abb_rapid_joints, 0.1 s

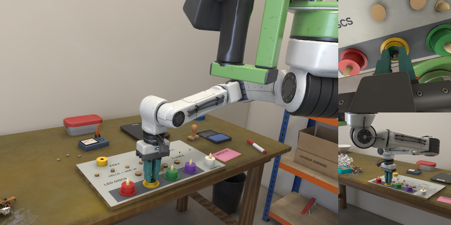R joints 53 81 -110 130 70 -82 100, 730 30 784, 0 0 -100, -34 -94 0, 17. Torso joints 340. Camera 247 626 1234, 56 -77 -29, -79 -60 7
MoveAbsJ [53.3,80.9,-109.5,130.5,70.2,-81.6,100.0], vmax, fine, tool0;
g_MoveTo 17.4;
Set_torso [339.7];

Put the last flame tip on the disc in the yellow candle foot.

MoveAbsJ [53.9,82.1,-107.6,131.4,72.3,-82.4,99.7], vmax, fine, tool0;
g_MoveTo 23.4;
